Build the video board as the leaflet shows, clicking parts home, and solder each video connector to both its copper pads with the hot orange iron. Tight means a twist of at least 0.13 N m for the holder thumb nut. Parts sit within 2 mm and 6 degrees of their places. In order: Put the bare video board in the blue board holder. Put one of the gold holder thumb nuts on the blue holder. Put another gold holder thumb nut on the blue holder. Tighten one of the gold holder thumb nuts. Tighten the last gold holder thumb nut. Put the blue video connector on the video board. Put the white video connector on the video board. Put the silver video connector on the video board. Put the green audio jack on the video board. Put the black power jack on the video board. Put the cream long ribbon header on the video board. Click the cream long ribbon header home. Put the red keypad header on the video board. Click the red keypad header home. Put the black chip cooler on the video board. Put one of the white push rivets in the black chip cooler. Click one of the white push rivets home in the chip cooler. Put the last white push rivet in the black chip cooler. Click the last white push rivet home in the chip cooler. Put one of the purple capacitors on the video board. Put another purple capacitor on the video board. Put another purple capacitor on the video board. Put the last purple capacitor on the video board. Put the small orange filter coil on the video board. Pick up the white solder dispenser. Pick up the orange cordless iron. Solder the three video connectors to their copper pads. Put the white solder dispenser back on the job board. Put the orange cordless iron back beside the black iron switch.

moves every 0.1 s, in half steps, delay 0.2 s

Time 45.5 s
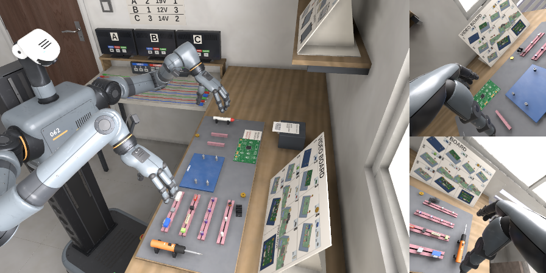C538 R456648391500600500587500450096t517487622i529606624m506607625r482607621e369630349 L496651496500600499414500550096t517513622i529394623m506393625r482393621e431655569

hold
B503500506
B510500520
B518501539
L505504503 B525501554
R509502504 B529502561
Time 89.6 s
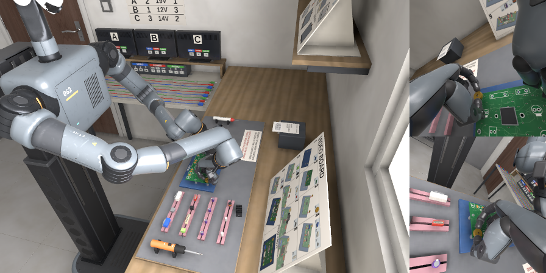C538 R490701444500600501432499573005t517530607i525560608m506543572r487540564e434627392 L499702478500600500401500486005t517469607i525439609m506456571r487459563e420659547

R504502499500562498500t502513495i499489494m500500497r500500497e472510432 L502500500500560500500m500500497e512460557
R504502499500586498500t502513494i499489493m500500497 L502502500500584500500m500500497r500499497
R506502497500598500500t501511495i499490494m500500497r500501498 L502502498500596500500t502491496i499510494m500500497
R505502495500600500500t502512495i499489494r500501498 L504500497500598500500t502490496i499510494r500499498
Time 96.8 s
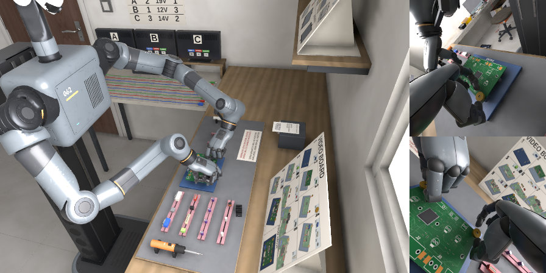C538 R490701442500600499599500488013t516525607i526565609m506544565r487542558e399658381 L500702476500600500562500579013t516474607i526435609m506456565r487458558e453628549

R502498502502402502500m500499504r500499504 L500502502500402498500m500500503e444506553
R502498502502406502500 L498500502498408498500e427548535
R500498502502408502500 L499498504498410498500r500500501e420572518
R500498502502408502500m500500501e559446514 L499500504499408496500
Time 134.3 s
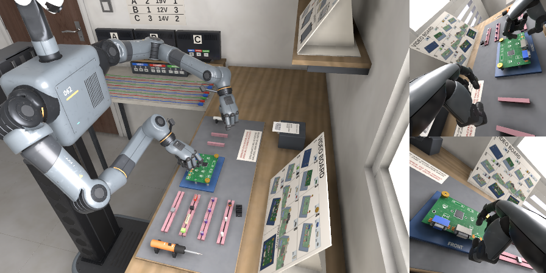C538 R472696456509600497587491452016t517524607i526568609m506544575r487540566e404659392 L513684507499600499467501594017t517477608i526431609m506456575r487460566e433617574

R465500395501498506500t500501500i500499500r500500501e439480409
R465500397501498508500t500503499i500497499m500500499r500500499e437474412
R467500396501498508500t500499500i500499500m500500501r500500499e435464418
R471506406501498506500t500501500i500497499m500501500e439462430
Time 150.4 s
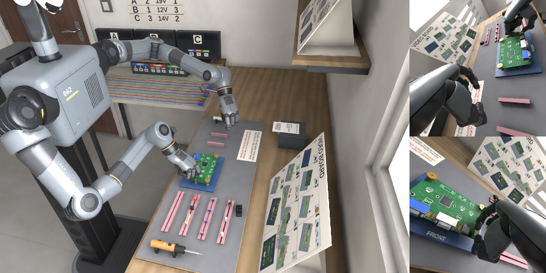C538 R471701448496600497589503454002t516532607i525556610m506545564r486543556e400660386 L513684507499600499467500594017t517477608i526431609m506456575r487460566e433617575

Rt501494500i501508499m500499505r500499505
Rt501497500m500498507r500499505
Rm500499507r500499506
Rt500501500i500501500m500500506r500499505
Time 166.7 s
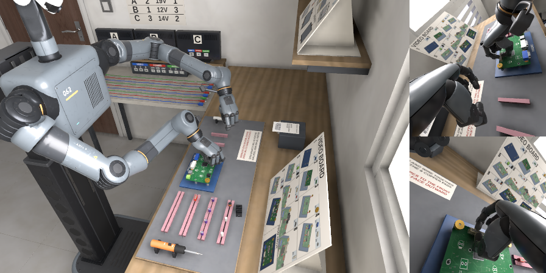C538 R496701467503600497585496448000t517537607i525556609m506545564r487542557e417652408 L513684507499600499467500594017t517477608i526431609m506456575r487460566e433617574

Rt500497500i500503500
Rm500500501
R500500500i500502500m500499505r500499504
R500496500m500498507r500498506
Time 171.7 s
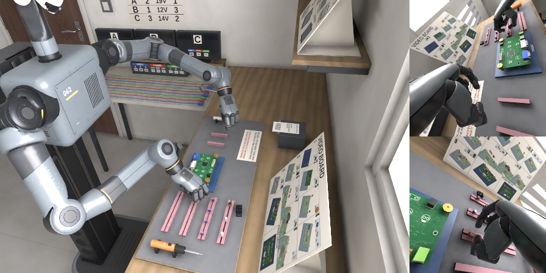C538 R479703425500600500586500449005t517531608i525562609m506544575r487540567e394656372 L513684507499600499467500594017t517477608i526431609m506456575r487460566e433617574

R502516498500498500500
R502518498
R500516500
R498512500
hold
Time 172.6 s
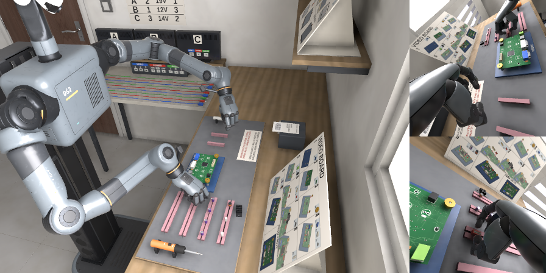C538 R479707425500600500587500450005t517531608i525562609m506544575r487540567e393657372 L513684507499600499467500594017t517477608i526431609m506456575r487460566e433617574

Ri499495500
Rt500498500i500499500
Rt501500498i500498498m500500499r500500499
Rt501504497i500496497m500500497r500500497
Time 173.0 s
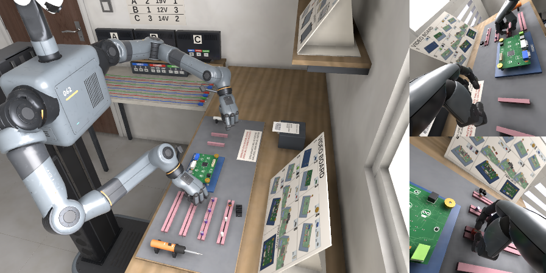C538 R479707425500600500587500450000t517536608i525557610m506544575r487540567e393657372 L513684507499600499467500594017t517477608i526431609m506456575r487460566e433617574

Rt501506497i499495497
R500498500m500500497r500500497
R500488500t501506498i500495498m500500497r500500497
R500476502m500500497r500500497
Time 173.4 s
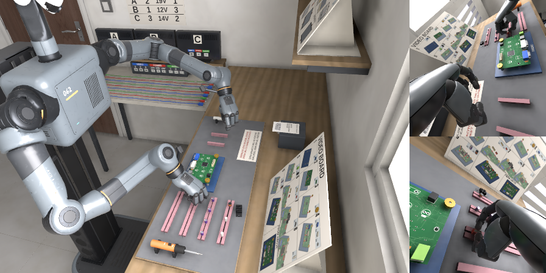C538 R479707425500600500587500450000t517536607i525556608m506544572r487540564e393657372 L513684507499600499467500594017t517477608i526431609m506456575r487460566e433617574

R506458509i499494497m500500497r500500497
R512446524t501507497m500500497r500500497e530494511
R525456550e549496534
R536478577m500500497r500501498e558500561
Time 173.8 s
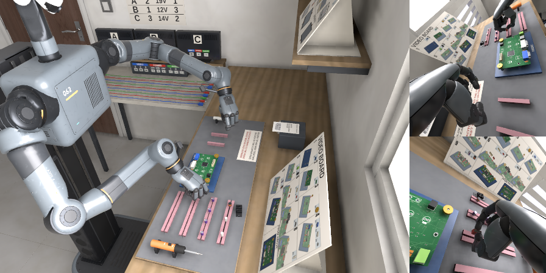C538 R480700426501600500586500450000t517536607i525555608m506544568r487540560e394656372 L512684507499600499467500594017t517477608i526431609m506456575r487460566e433617574

R540494588e560500575
R541500590e556496575 L500500502
R537502581500502500500m500501498r500501499e548492573
R532504567e538490564
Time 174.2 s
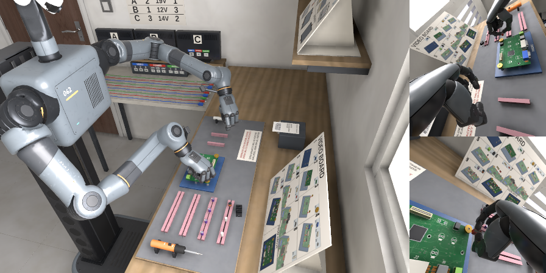C538 R487696443500600500587500450000t517536607i525556609m506544565r487541558e405656383 L513684507499600499467500594017t517477608i526431609m506456575r487460566e433617574

R523512547 L500500498
R513516526
R504512509
hold
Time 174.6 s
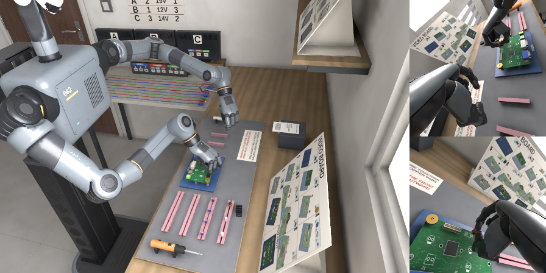C538 R493698456500600500586500449000t517536607i525556609m506545564r487542557e414654397 L513684507499600499467500594017t517477608i526431609m506456575r487460566e433617575

hold
R500498500
hold
hold
hold
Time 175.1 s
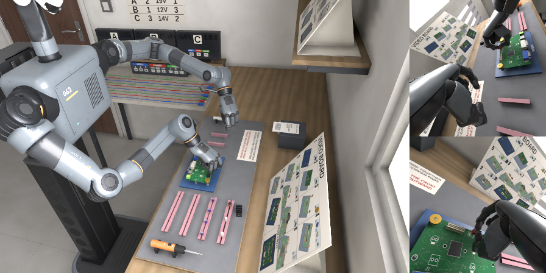C538 R493699456500600500586500449000t517536607i525556609m506545564r487542557e414654398 L513684507499600499467500594017t517477608i526431609m506456575r487460566e433617574

R500500502
hold
hold
hold
R498502500499504494500
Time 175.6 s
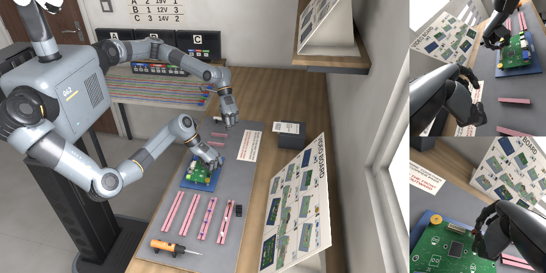C538 R493699456500600500586500449000t517536607i525556609m506545564r487542557e414654398 L513684507499600499467500594017t517477608i526431609m506456575r487460566e433617574

R498506500496506489500
R496508501496506489500
R496508501496506491500
R498508500497504494500
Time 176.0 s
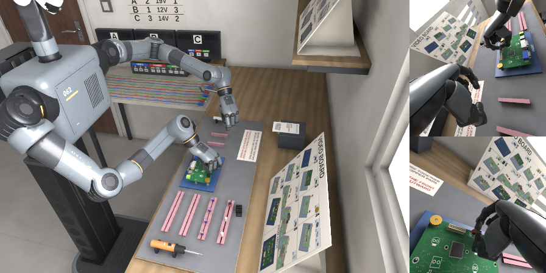C538 R493699456505600498584495447000t517536607i525556609m506545564r487542557e414654399 L513684507499600499467500594017t517477608i526431609m506456575r487460566e433617574

R500508500
R500508498
R500510498
hold
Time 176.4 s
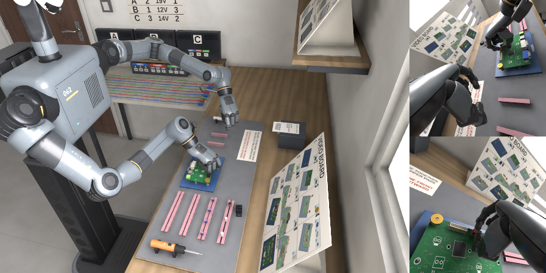C538 R493701457508600496583491445000t517536607i525556609m506545564r487542557e413655399 L513684507499600499467500594017t517477608i526431609m506456575r487460566e433617574

hold
R500504500
hold
Rt502505498i500495498
Rt501502499i500498499
Rt500499500i500501500 L500500500
Rt500498500
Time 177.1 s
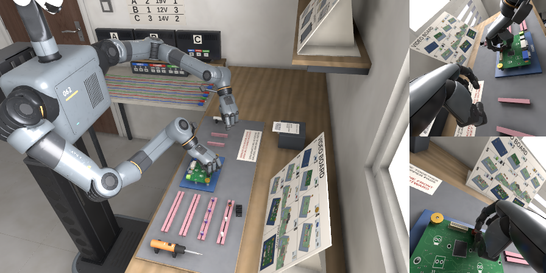C538 R493702456509600497583491445000t517537607i525556608m506545564r487542557e413655399 L513684507499600499467500594017t517477608i526431609m506456575r487460566e433617574

Rt500498500i500502500
Rt500497500i500503500
hold
Ri500502500m500499504r500499503
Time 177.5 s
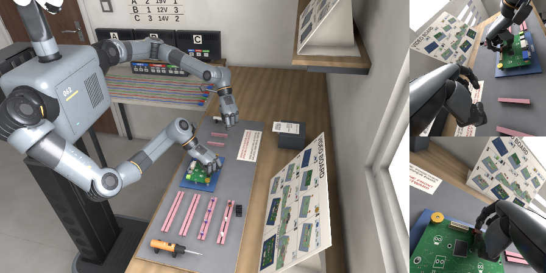C538 R493702457508600497583491445000t516535607i525557608m506545564r487542557e413655399 L513684507499600499467500594017t517477608i526431609m506456575r487460566e433617574

R500498500i500502500m500499507r500499505
R500490500m500499507r500499505
R500484500t501503501i500498501m500500508r500499507
R502482500504494509500t501505501i500496501
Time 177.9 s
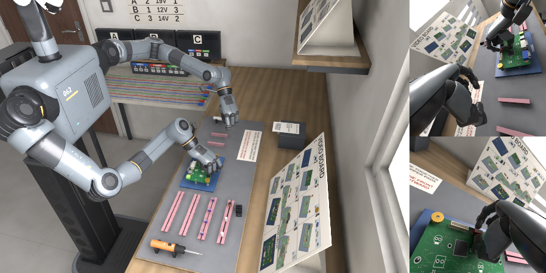C538 R493702457508600496583491445003t516533607i525560608m506544567r487541560e413655400 L513684507499600499467500594017t517477608i526431609m506456575r487460566e433617574

R504482499507490517500i500495500
R504486497506492513500t500504500i499494500
Rt500503500i499495500
Rt500503500i500495500
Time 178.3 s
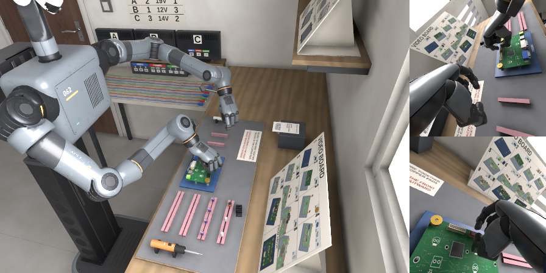C538 R493699457502600499585498448000t517536608i525557609m506544575r487540567e414654399 L513684507499600499467500594017t517477608i526431609m506456575r487460566e433617574

R500502502t500504500
R500508502t500501499i500498499m500500499
R500512500t501505497i500494496m500500498r500500498
R498516498t501502498i500496498m500500497r500500497
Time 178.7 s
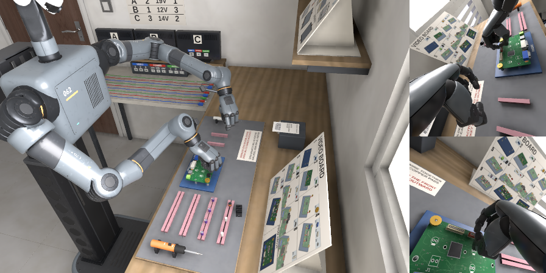C538 R494698457500600500586500449000t517539608i524552610m506544575r487540567e414654398 L513684507499600499467500594017t517477608i526431609m506456575r487460566e433617574

R498516498m500500497r500500497
R498518498t501503499i500496498m500500497r500500497e502498498
R498520500t501508497i499493496m500500497r500500497
R500522498t502510496i499491495m500500497r500500497
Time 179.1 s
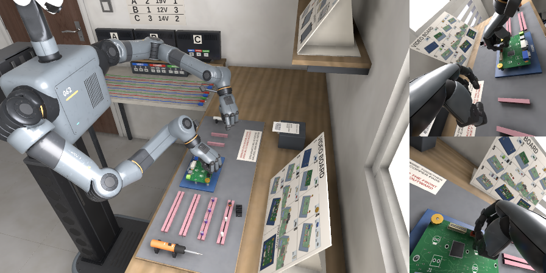C538 R494700457501600501586500449000t517540607i524550608m506544572r487540564e413655399 L512684507499600499467500594017t517477608i526431609m506456575r487460566e433617574

R500520498m500500497r500500497
R499510496m500500497r500500497
R500502498m500500497r500501498
R500492498m500500497r500501498
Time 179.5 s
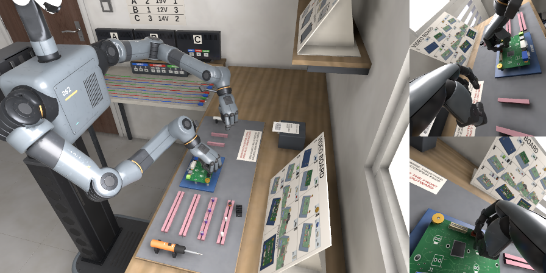C538 R494701457501600501586499449000t516541606i524549607m506544569r487540561e414654398 L512684507499600499467500594017t517477608i526431609m506456575r487460566e433617574

R500484498
R500484498t503509495i499491494m500501498r500501499
Rt503509496i499492495r500501499
Rr500501499
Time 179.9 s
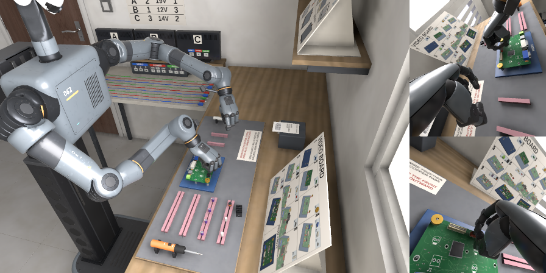C538 R494699457500600500586500449000t516541606i524549608m506544565r487541558e414654398 L513684507499600499467500594017t517477608i526431609m506456575r487460566e433617574

hold
Rt503508496i500493495
Rm500500501r500500501
Rt502505498i499495497m500500499r500501499
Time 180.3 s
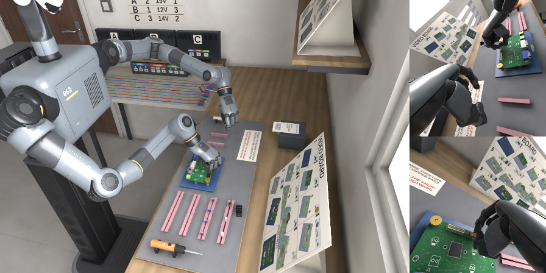C538 R494698456500600500586500449000t516542607i524549608m506545564r486543556e414654398 L513684507499600499467500594017t517477608i526431609m506456575r487460566e433617574

Rt501501499i500499499m500501498r500501498
Rt501500500i500500499m500500501r500500501
Rt501500499i500500499m500499504r500498503
R500498500m500499505r500498504
R501486496r500499503
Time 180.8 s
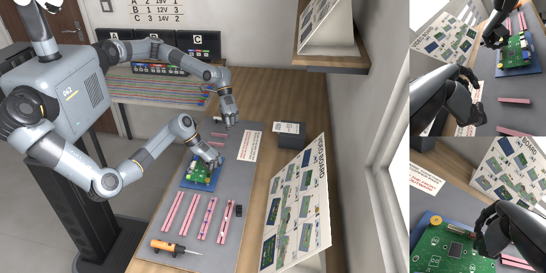C538 R494698457500600500586500449000t516540607i524551608m506545564r486543556e414654398 L513684507499600499467500594017t517477608i526431609m506456575r487460566e433617574

R507476484500498500500r500500502
R524480453500492502500m500500501
R539488424500486502500t501501500r500500501
R547496408500484502500t501496501i501505501m500499502r500499502e501480437
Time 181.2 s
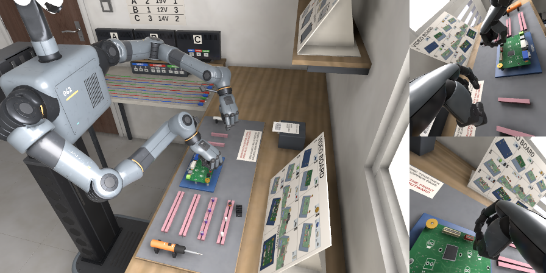C538 R495695454500600500587500451000t516540607i524551608m506544568r487541560e414653397 L513684507499600499467500594017t517477608i526431609m506456575r487460566e433617574

R548498404500484502500t500487501i501515501m500499505r500499505e501476437
R550500404500484502500t500483502i502519501m500500506r500499505
R550500406500484502500t500486501r500500504
R549500408500484502500r500500502
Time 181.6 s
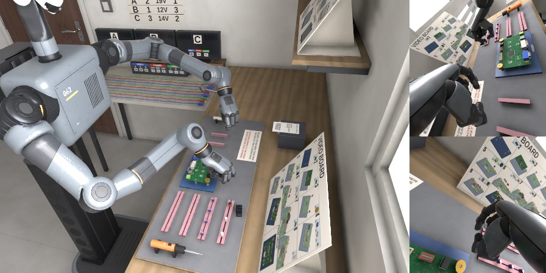C538 R505694435498600500592502461003t517532608i525560609m506543572r487540564e415649385 L513684507499600499467500594017t517477608i526431609m506456575r487460566e433617574

R545502413502484500500t500498499m500500501
R536516427502486500500
R525528449500492500500t501500499i500499499
R513534471500496500500
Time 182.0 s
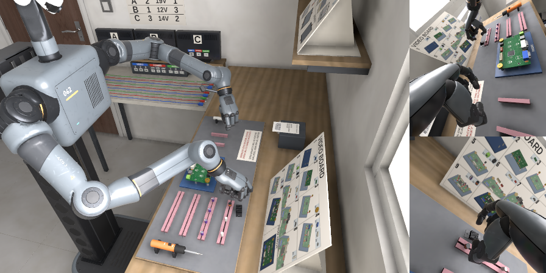C538 R514694418497600501596503471019t517522608i526571609m506544575r487540567e414645375 L513684507499600499467500594017t517477608i526431609m506456575r487460566e433617574

R504532491
R500522498
hold
hold
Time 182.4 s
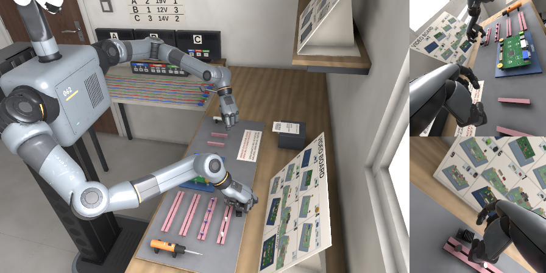C538 R518701410496600501597504476018t518522607i526570609m506544575r487540567e414644375 L513684507499600499467500594017t517477608i526431609m506456575r487460566e433617574

hold
R498510500
R498520500
R498526500e500502502
R500524500
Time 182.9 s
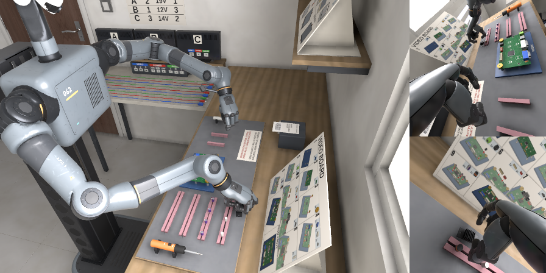C538 R518702410497600501597504475018t518522607i526570609m506544575r487540567e414645375 L513684507499600499467500594017t517477608i526431609m506456575r487460566e433617574

hold
R500504500
hold
Rt500505500i500496500
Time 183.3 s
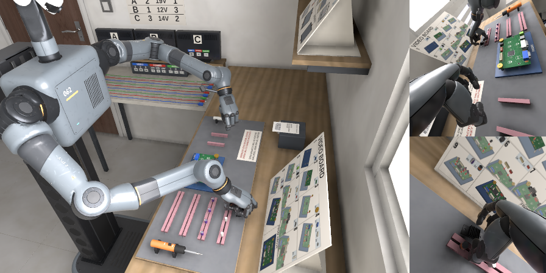C538 R518707410496600501597504475018t518522607i526570608m506544575r487540567e414645376 L513684507499600499467500594017t517477608i526431609m506456575r487460566e433617575

hold
Ri500496500
Ri500496500
Rt500501500i500496500
Rt500502500i500496500
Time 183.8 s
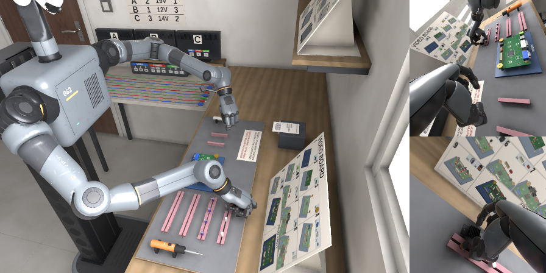C538 R518707410497600501597504475012t518526607i526566608m506544575r487540567e414645376 L513684507499600499467500594017t517477608i526431609m506456575r487460566e433617575

Rt500503500i500496500
Rt500499500i500500501
Rt500502499i500497499m500500499r500500499
Ri500497498m500500497r500500497
R500494500t500504499i500496498
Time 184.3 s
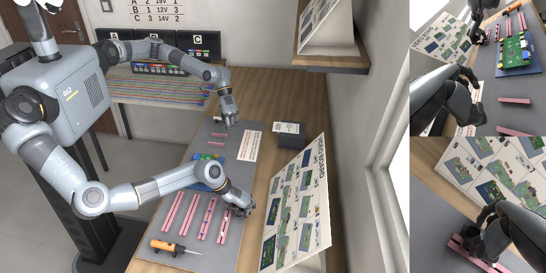C538 R518707410497600501597504475009t518528607i525562609m506544575r487540567e414645376 L513684507499600499467500594017t517477608i526431609m506456575r487460566e433617574

R500482500t500504499m500500497r500500497
R497460505m500500497
R492434514t501505498i500495498r500501498
R478436538500502500500t501506498m500500498r500501498
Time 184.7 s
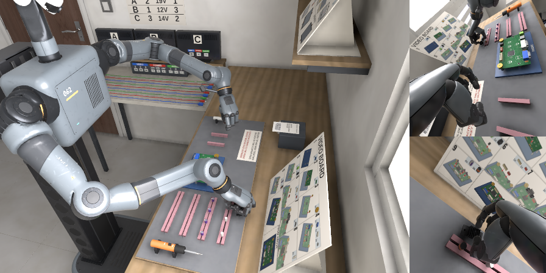C538 R518706410497600501597504475008t517528607i525561609m506544572r487540564e414645375 L513684507499600499467500594017t517477608i526431609m506456575r487460566e433617574

R462460570500506500500
R449486590500510500500t501507498i499493497m500500498r500500498e498518525
R446496597500510500500e502518534
R446500597498508502500t501509496i499492496m500500497r500501498
